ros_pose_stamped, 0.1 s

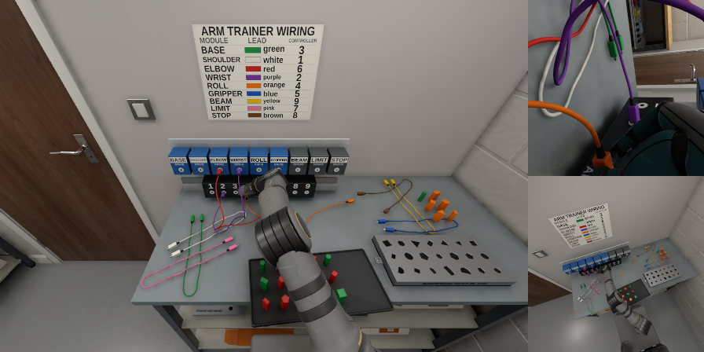R 639 224 62, 57 1 -82, -2 100 0, 1, tips 15 29 104, 13 48 105, 5 38 53. Base. Camera 24 159 667, 77 -1 -63, -1 -100 0
pose: {position: {x: 0.6388, y: 0.2238, z: 0.0618}, orientation: {x: -0.008, y: 0.954, z: 0.001, w: 0.301}}
gripper: {position: 0.0013}
thumb: {thumb_x: 0.0148, thumb_y: 0.0292, thumb_z: 0.1042}
index: {index_x: 0.0133, index_y: 0.0484, index_z: 0.1052}
middle: {middle_x: 0.0055, middle_y: 0.0378, middle_z: 0.0529}
base: {forward: 0.0000, left: 0.0000, turn_left: 0.000}

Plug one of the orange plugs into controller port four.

pose: {position: {x: 0.6467, y: 0.2216, z: 0.0611}, orientation: {x: -0.007, y: 0.953, z: 0.001, w: 0.302}}
gripper: {position: 0.0000}
thumb: {thumb_x: 0.0157, thumb_y: 0.0515, thumb_z: 0.0944}
index: {index_x: 0.0178, index_y: 0.0261, index_z: 0.0943}
middle: {middle_x: 0.0054, middle_y: 0.0381, middle_z: 0.0534}
